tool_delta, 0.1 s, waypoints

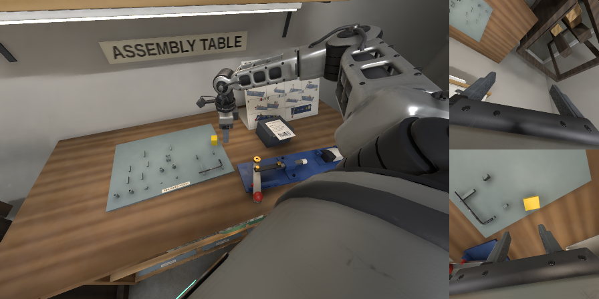R 2 404 448, 0 100 0, -7 0 100, 56. L -480 -102 -26, -40 88 25, -65 -8 -76, 110. Base. Head -39 48. Camera 1338, 0 74 67, 100 0 0

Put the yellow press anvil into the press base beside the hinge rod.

R543524505500500501500 L501499500500501500500 B500500500 E505502
